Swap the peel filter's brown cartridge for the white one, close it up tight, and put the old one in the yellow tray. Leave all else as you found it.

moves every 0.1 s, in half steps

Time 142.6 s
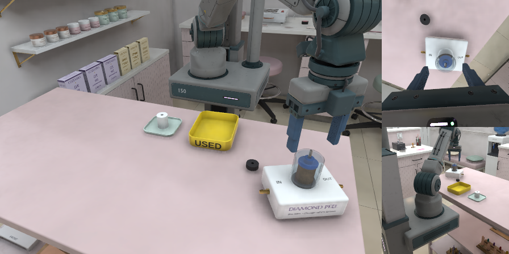C533 R554576349500600500597500524074e524506431

R500526500500500500496
R500550500
R500560500
R500548500
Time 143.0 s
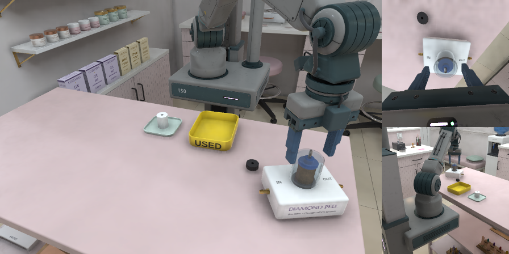C533 R554584349500600500597500524070e524508429

R499528501
hold
hold
hold
hold
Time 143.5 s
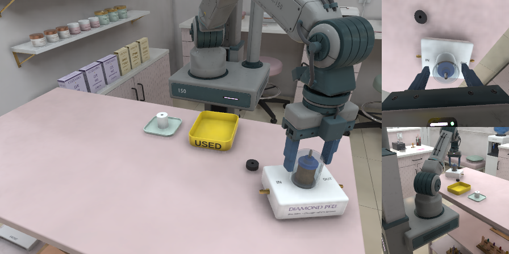C533 R554587349500600500597500524070e523509429

R500500500500500500460
R500500500500500500460
R500500500500500500460
R500500500500500500490
R500496500500500500490
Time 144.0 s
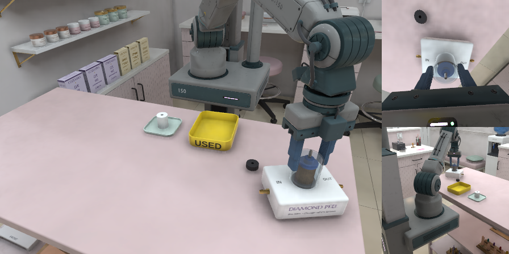C533 R554587349500600500597500524053e524509429

R500474500500500500490
R500446500
R500416500
R500402500
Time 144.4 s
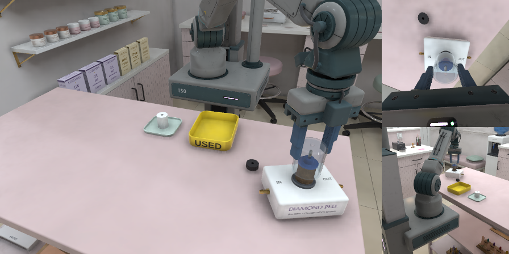C533 R554578349500600500597500524053e524506430

R500396500
R500402503
R499426511
R500458527
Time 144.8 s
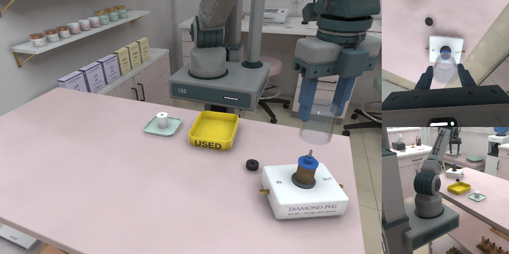C533 R554559350500600500597500524053e525503433

R499500550
R498532569
R497558578
R498572572
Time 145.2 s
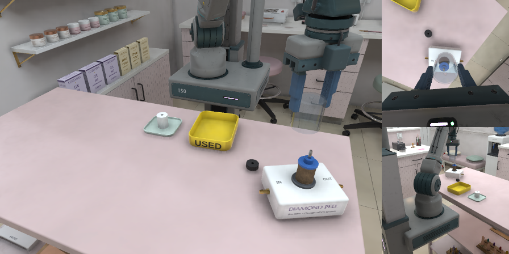C533 R553564363500600500597500524053e521492443

R498584564e483474526
R498590555
R498592545
R499596538
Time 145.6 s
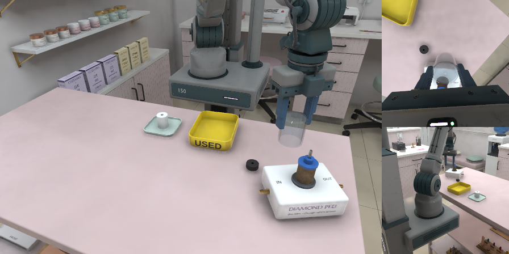C533 R553582374500600500597500524053e519488446

R501592526
R499582514500498500500
R500558506
R500536503
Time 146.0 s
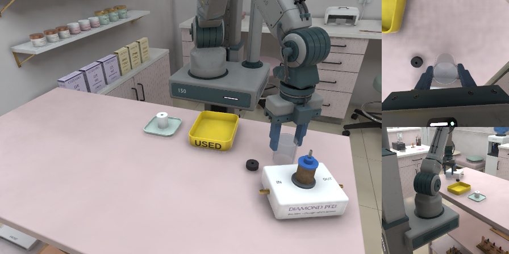C533 R553599378500600500597500525053e520492442

R499514501
R499504501
hold
hold
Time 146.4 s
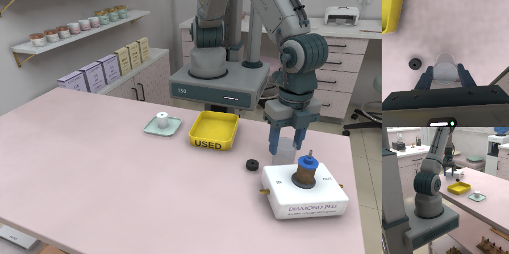C533 R552601378500600500597500525053e520492442

R500500500500500500517
hold
hold
hold
R500484500
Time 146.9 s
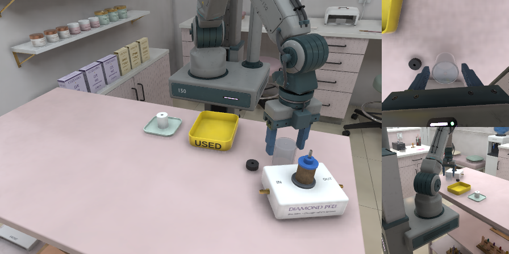C533 R553601378500600500597500525070e520492442

R500458500
R499430490500500500484
R500412473
R501412450500500500484
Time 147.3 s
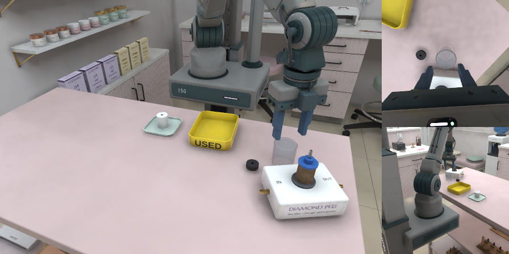C533 R553586374500600500597500525040e519489445

R502424428
R502444412
R501462402
R501482411
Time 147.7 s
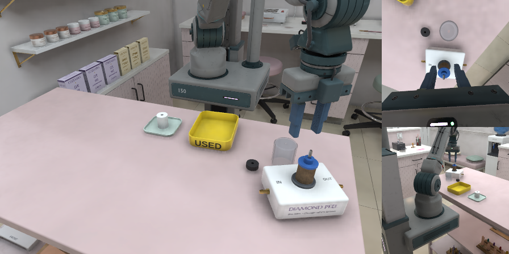C533 R553575356500600500597500525038e521497438

R502502434
R501512462
R499510484
hold
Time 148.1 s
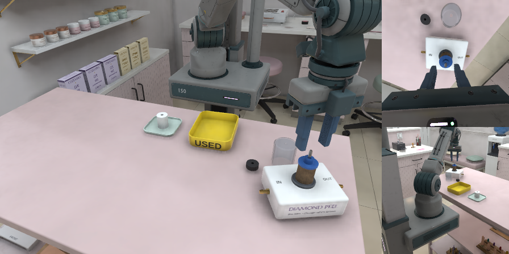C533 R554576349500600500597500525038e523506431

hold
hold
R500520500500502500496
R500538500
R500546500
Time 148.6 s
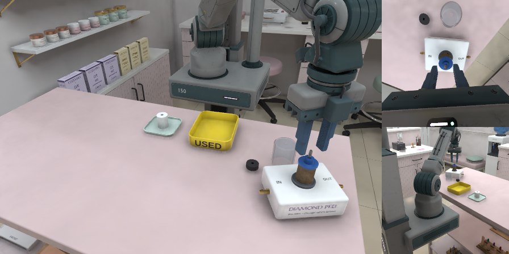C533 R554580349500600500597500524034e523507430

R500538500
R499522501
hold
R500500500
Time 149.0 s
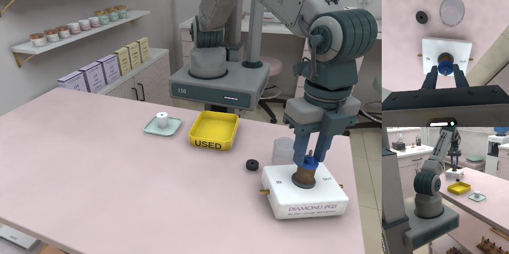C533 R554585349500600500597500524034e523508429

hold
R501500501500500500466
hold
hold
hold
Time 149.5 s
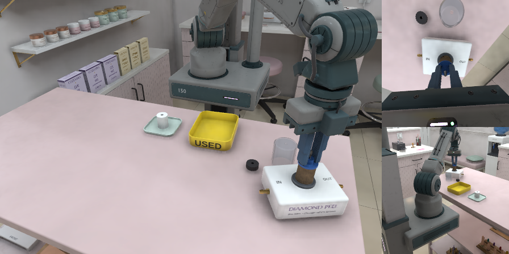C533 R554585349500600500597500524017e523508429

R499494499
R499468499
R500438500
R504412507
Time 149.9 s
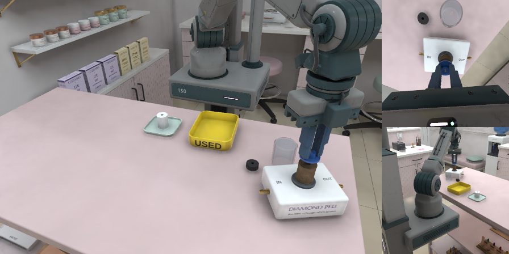C533 R554579349500600500597500524017e523507430

R510408518
R525440537
R538486554
R547534568
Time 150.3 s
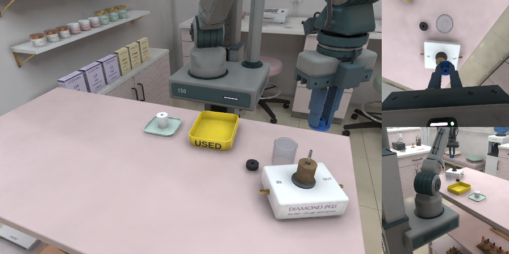C533 R558567356500600500597500524017e525499436

R549564569
R543586563
R539594559501498499500
R533600551
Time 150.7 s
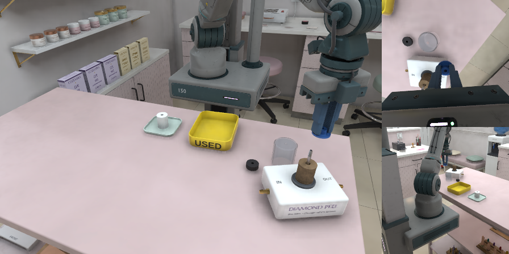C533 R567583369499600500597500524017e527495441

R529602544
R522602534
R516594524
R508570512
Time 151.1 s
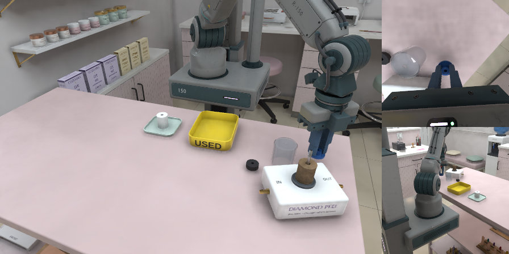C533 R572604377500600500597500525017e531499438

R503542506
R499518501
hold
hold
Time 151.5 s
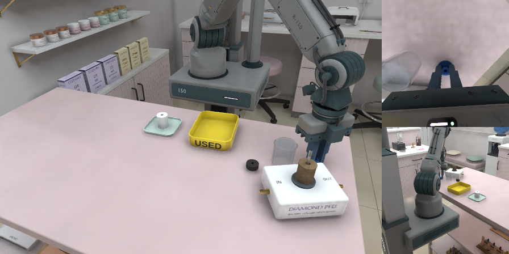C533 R572610377500600500597500525017e532501436

hold
R500500500500500500518
hold
R500500500
hold
